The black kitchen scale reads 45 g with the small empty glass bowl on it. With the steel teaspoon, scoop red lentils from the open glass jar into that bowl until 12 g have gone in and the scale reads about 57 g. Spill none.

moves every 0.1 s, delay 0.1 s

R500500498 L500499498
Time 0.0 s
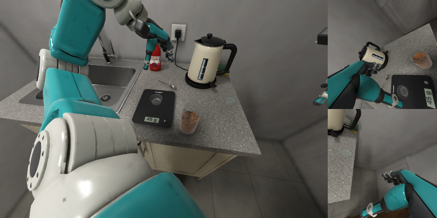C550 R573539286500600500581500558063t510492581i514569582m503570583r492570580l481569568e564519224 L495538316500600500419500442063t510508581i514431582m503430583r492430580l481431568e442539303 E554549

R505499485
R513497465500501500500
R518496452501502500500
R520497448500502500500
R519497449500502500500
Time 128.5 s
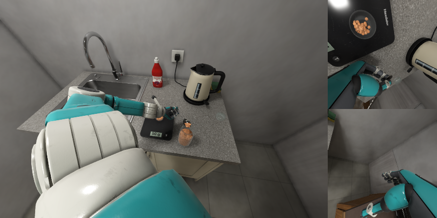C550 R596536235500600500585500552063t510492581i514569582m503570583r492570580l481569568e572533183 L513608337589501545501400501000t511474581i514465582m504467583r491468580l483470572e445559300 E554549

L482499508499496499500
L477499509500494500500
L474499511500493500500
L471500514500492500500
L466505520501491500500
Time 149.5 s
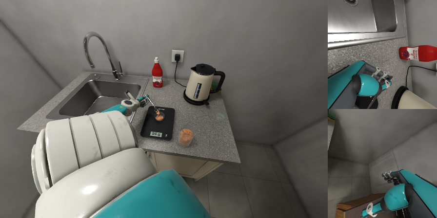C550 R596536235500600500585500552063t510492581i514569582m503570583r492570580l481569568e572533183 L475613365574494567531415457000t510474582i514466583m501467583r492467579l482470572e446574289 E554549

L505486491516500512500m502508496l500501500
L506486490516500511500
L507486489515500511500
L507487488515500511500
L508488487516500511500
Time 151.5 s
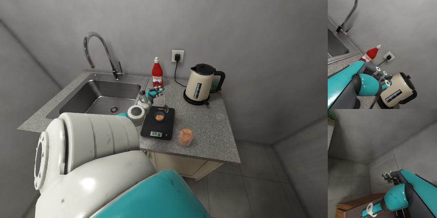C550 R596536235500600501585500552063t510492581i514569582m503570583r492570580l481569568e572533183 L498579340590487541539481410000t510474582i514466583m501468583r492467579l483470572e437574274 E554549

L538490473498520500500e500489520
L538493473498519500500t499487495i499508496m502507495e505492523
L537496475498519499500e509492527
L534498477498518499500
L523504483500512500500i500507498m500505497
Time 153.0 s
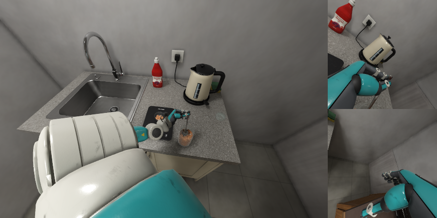C550 R596536235500600500585500552063t510492581i514569582m503570583r492570580l481569568e572533183 L524597320599488499496477403000t509474582i512466583m503467583r492467579l483470572e445578281 E554549

L499506502490500500500
L499506502489500500500
L499506502489500500500
L499504502489500500500
L499503503490500501500
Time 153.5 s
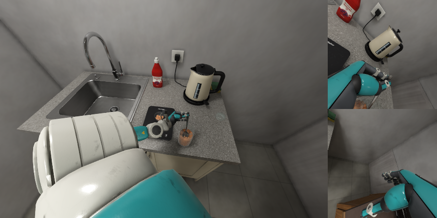C550 R596536235500600501585500552063t510492581i514569582m503570583r492570580l481569568e572533183 L524600321599488501496457410000t509474582i512466583m503467583r492467579l482470572e445579280 E554549

L499502504489500500500
L499501506488500500500
L499500508487500501500
L499500509486500501500
L499500510486499500500
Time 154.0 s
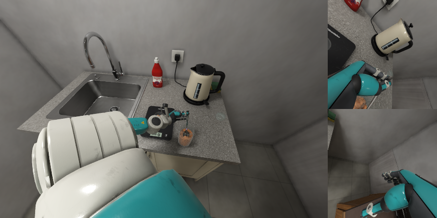C550 R596536235500600501585500552063t510492581i514569582m503570583r492570580l481569568e572533183 L524601325599490504497438422000t509474582i512466583m503467583r492467579l482470572e445572290 E554549

L499500510486499500500
L499500509486500501500
L499501508485501500500
L499502509485500500500
L499503510484500501500t502487495
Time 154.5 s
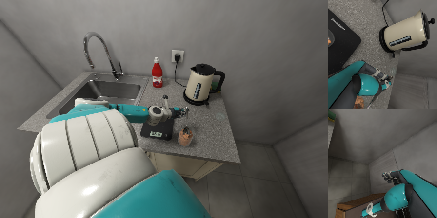C550 R596536235500600500585500552063t510492581i514569582m503570583r492570580l481569568e572533183 L524602331600493506498419442000t509474582i512466583m502467583r492467579l482470572e447565299 E554549

L499504509483500501500
L499504508483500500500
L499504507483500500500
L499503506483500501500
L499499504484500501500
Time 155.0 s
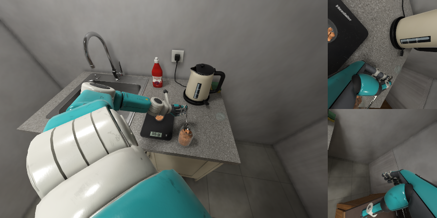C550 R596536235500600500585500552063t510492581i514569582m503570583r492570580l481569568e572533183 L525604335600496508499405467000t510474582i512466583m503467583r492467579l482470572e451559304 E554549

L498495502486500500500
L498496500491500500500
hold
hold
hold
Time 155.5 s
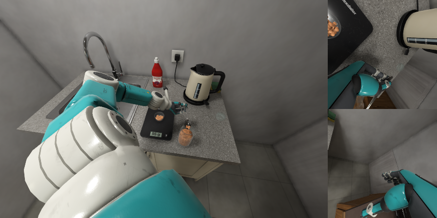C550 R596536235500600500585500552063t510492581i514569582m503570583r492570580l481569568e572533183 L525603337600499509500401484000t510474582i512466583m503467583r492467579l482470572e454553308 E554549

hold
hold
L498499497
hold
L498500498
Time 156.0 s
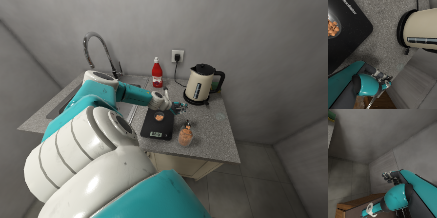C550 R596536235500600500585500552063t510492581i514569582m503570583r492570580l481569568e572533183 L524603336600499509500401484000t510474582i512466583m503467583r492467579l482470572e453553308 E554549

hold
hold
hold
hold
hold
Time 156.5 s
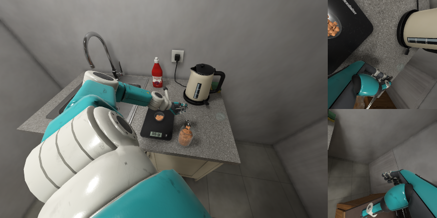C550 R596536235500600500585500552063t510492581i514569582m503570583r492570580l481569568e572533183 L524604336600499509500401484000t510474582i512466583m503467583r492467579l482470572e453553308 E554549

Le499506498
hold
Le498508496
hold
Le498510495
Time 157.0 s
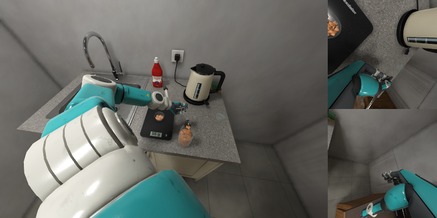C550 R596536235500600500585500552063t510492581i514569582m503570583r492570580l481569568e572533183 L524603336600499508500401484000t510474582i512466583m503467583r492467579l482470572e452555307 E554549

Le497513493
Le497515491
L499499498e498517490
L495500501498498500500e498515490
L487502507493495500500
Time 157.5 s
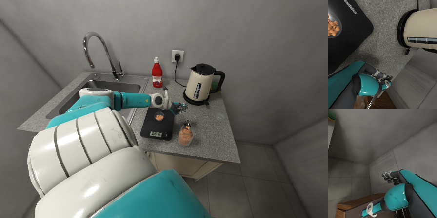C550 R596536235500600500585500552063t510492581i514569582m503570583r492570580l481569568e572533183 L524603336600499509500401484000t510474582i512466583m503467583r492467579l482470572e450562303 E554549

L479504512491491500500
L473505515492489499500
L467505518494487499500
L462504520497485499500
L459505521499484500500
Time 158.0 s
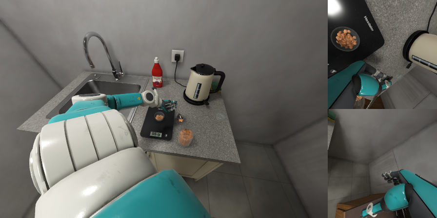C550 R596536235500600500585500552063t510492581i514569582m503570583r492570580l481569568e572533183 L511606345596500528501400498000t510474582i512466583m503467583r492467579l482470572e447563299 E554549

L456508522501483500500
L455511523502482500500
L454514522502481501500
L455515522502482501500
L455517521503482502500
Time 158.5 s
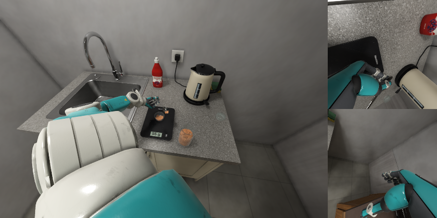C550 R596536235500600500585500552063t510492581i514569582m503570583r492570580l481569568e572533183 L487612359582500557503400496000t510474582i512466583m503467583r492467579l482470572e444567294 E554549

L463517515505485503500
L478513508508491505500
L491506503511496508500
L498498499514499510500
L500492496515500511500
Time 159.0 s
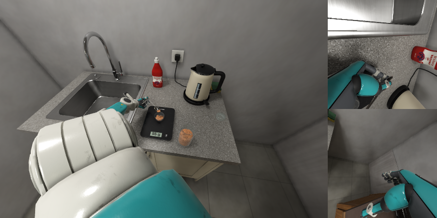C550 R596536235500600500585500552063t510492581i514569582m503570583r492570580l481569568e572533183 L474619366570497571513402483000t510474582i512466583m503467583r492467579l482470572e450575292 E554549

L501488495515500512500
L503486495516500512500
L504486494516500511500
L504485493516500511500
L505485491516500511500
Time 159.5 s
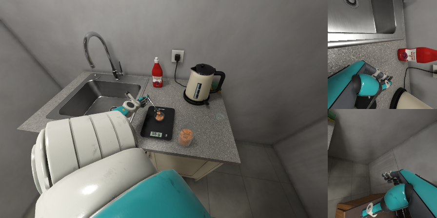C550 R596536235500600500585500552063t510492581i514569582m503570583r492570580l481569568e572533183 L475612364572491569533417456000t510474582i512466583m503467583r492467579l482470572e446576286 E554549

L506486490515500511500e492495496
L506486490515500511500i501507497m500505498e492495498
L507487489516500512500
L507488488516500512500
L508487487516500511500i499506497
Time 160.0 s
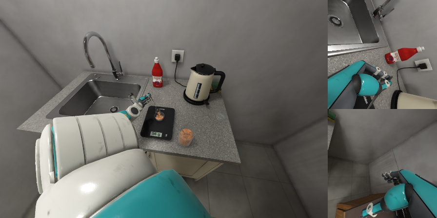C550 R596536235500600500585500552063t510492581i514569582m503570583r492570580l481569568e572533183 L479605359574487566548442434000t510474582i514466583m501467584r492467579l482470572e442575283 E554549

L509489486516500511500
L510490485515500511500
L510491485515500511500
L509493486514500510500
L507495489511500508500
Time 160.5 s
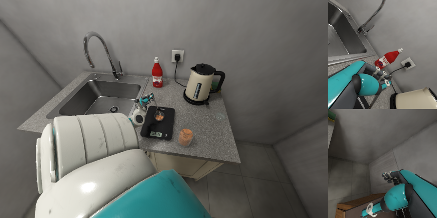C550 R596536235500600500585500552063t510492581i514569582m503570583r492570580l481569568e572533183 L484600352577484561557474422000t510474582i513465583m501467584r492467579l482470572e442577279 E554549

L504494492507500505500
L502492496
L501484497
L503468495499501499500t500488495i500508497m502506497
L510460487498503499500
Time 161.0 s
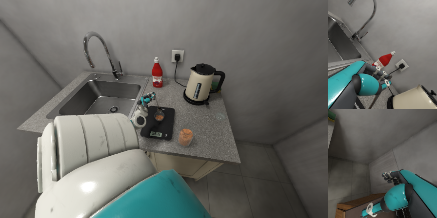C550 R596536235500600500585500552063t510492581i514569582m503570583r492570580l481569568e572533183 L486594349578483560558484420000t510474582i513465583m501467584r492467579l482470572e441578276 E554549

L523463477498505499500
L532471470499507499500
L537477466499508499500
L539482466499509499500i500507497m500507496e502495515
L539489466499509499500e505494525
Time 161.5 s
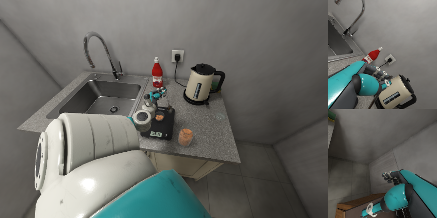C550 R597536235500600501585500552063t510492581i514569582m503570583r492570580l481569568e572533184 L501577335584483552549480415000t510474582i514465583m503466584r492467579l482470572e437574275 E554549

L537494468498508498500e511497527
L533496471498508498500e516503523
L525501477499506499500e516506515
L514509486500503501500e511508504
L506519493502502501500
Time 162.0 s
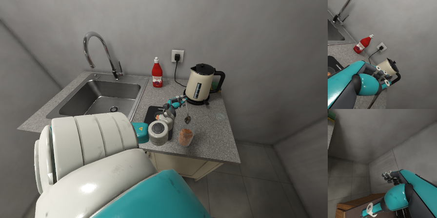C550 R596536235500600500585500552063t510492581i514569582m503570583r492570580l481569568e572533183 L518576320589483541537477410000t510474582i515465583m502467584r492467579l482470572e443574285 E554549

L501531495503501501500
L500535496503500501500
L499530498502500501500
L499523500
L499519500498500500500
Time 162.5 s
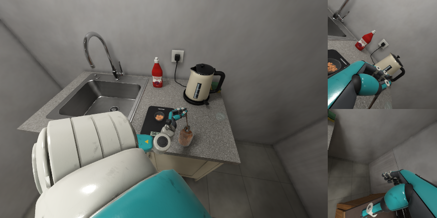C550 R596536235500600501585500552063t510492581i514569582m503570583r492570580l481569568e572533183 L519591318590483540536481409000t510474582i515465583m502467584r492467579l482470572e446580281 E554549

L499515500497500499500
L499510500496500498500
L499508500494500497500
L498507500491500496500
L498506501490500496500t501488495
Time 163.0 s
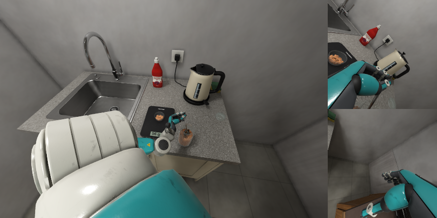C550 R596536235500600501585500552063t510492581i514569582m503570583r492570580l481569568e572533183 L519598319590483541536473411000t510474582i515465583m502467584r492467579l482470572e448582279 E554549

L498506502490500496500
L497505503490500496500
L497503502490500496500
L498502503490500496500
L497501505490500495500
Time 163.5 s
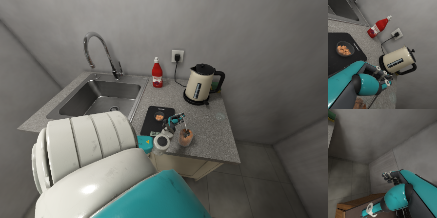C550 R596536235500600501585500552063t510492581i514569582m503570583r492570580l481569568e572533183 L519601320589485544533454418000t510474582i515466583m502467584r492467579l482470572e447581280 E554549

L496500507489500495500
L495500508487500495500
L495499508486500495500
L495499509487500494500
L495500509487500494500
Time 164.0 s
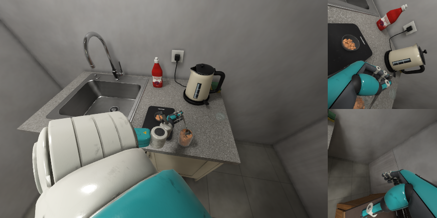C550 R596536235500600501585500552063t510492581i514569582m503570583r492570580l481569568e572533183 L517601325587488547528433431000t510474582i515466583m502467584r492467579l482470572e445578283 E554549

L495501508486500495500
L495502508486500495500
L495502509486500494500t501488495m501508496
L495503509485500493500
L495504509485500493500
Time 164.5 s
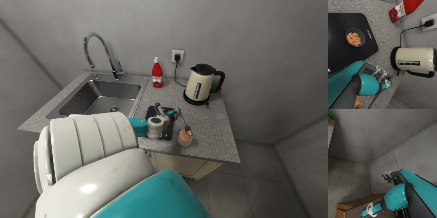C550 R596536235500600501585500552063t510492581i514569582m503570583r492570580l481569568e572533183 L515603330586492550519414453000t511474582i515466583m504467584r492467579l482470572e443571290 E554549

L496504508485500494500
L496504507484500494500
L496501505484500493500
L497497503485500494500
L499495501489500496500t501488495i499506498m498509495
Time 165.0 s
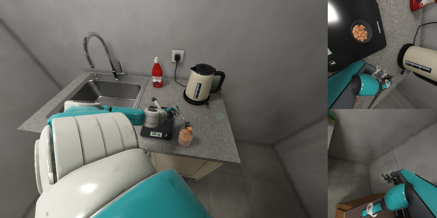C550 R596536235500600500585500552063t510492581i514569582m503570583r492570580l481569568e572533183 L513604334586497552508402481000t511474582i515466583m505467584r492467579l482470572e442563296 E554549

L499497499495500498500
hold
hold
hold
Lt502487495i499505498m498509494
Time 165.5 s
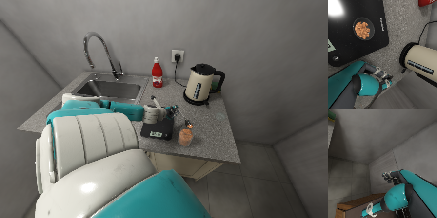C550 R596536235500600500585500552063t510492581i514569582m503570583r492570580l481569568e572533183 L513603334586498552507401485000t511474582i515466583m506467584r492467579l482470572e442561297 E554549

L499499499
L499499500
Li499506497m501506496
hold
hold
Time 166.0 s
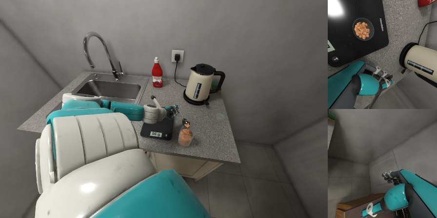C550 R596536235500600500585500552063t510492581i514569582m503570583r492570580l481569568e572533183 L513603334586498552507401485000t512474582i515465583m502468583r492467579l482470572e442561297 E554549

Lt500488495
hold
hold
hold
hold
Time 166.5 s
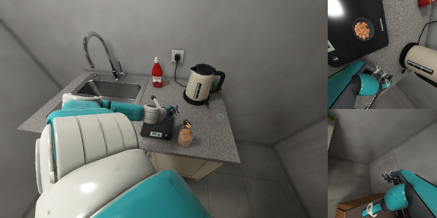C550 R596536235500600500585500552063t510492581i514569582m503570583r492570580l481569568e572533183 L513603334586498552507401485000t512473582i515465583m503467583r492467579l482470572e442561297 E554549

hold
hold
hold
hold
Le502495505
